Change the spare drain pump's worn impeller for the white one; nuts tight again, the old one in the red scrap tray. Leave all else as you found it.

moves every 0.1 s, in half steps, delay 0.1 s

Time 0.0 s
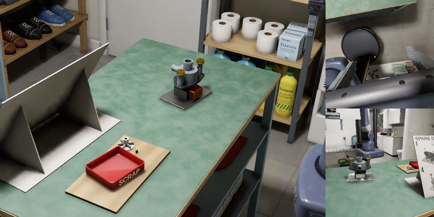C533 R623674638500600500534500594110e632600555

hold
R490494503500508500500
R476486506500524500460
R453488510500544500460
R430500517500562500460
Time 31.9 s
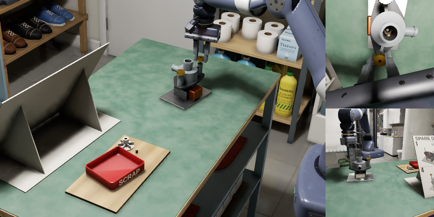C533 R540715657500600499405500532024e590633593

hold
hold
R503482499502506501500
R506468500502516501500
R523480506500540500500
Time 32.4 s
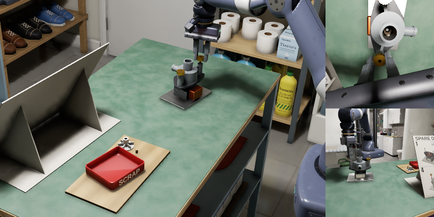C533 R540713657500600500406500534024e590632593

R538506514500566500500
R541526515500584500500
R541538515500596500500
R539546515500600500500
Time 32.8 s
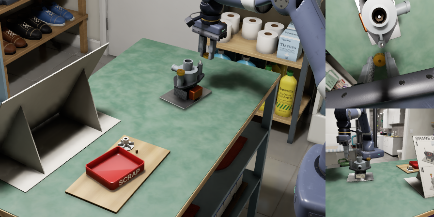C533 R546713660500600500431500572024e594630594

R538546514500600500500
R536548511500604500500
R534548511500600500500
R532548512500600500500
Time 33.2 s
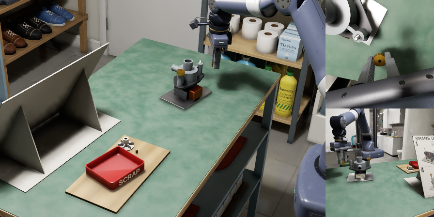C533 R554724663500600500501500600024e596632597

R532550512500600500500
R533552510502588501500
R529550509502568501500
R519542505500544500500
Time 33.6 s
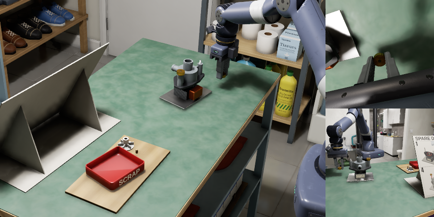C533 R561736666500600500567500574024e598636602

R510532502500524500500
R504522500
R501514498500502500517
hold
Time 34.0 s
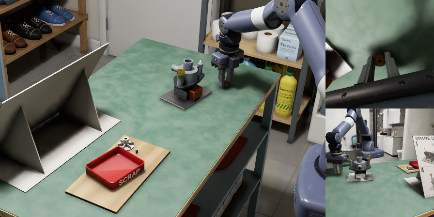C533 R564744667500600500582500557024e598639604

hold
hold
hold
hold
R503478499500504500500
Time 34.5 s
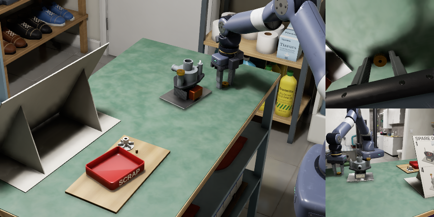C533 R564745667500600500582500557041e598640605

R501454498500512500500
R495432490500534500500
R491420479500558500500
R482418468500582500500
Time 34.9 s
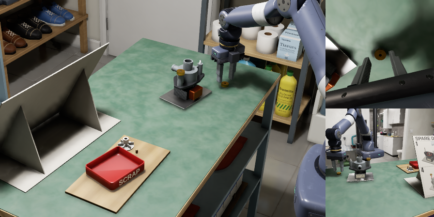C533 R563736666500600500589500546041e599636602

R474428456500598500500
R464436448500606500500
R458446446500604500500
R452452446500606500500
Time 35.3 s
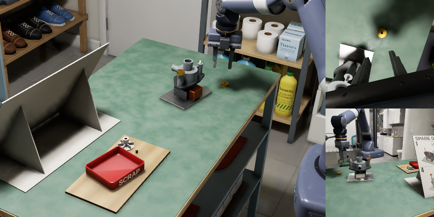C533 R558720657500600500598500478041e599626593

R444458445500608500500
R436466449499608502500
R432472453499608502500
R428478458500606500500
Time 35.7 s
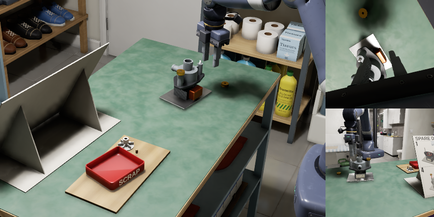C533 R545711646500600500551500414041e595622585

R423484465500602500500
R427492473500590500500
R437498479499572502500
R459502489499548502500
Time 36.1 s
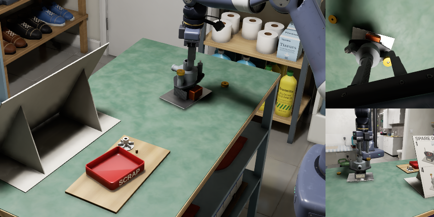C533 R529707638501600500479500402041e587625582

R479504494500528500500
R492504497500514500500
hold
hold
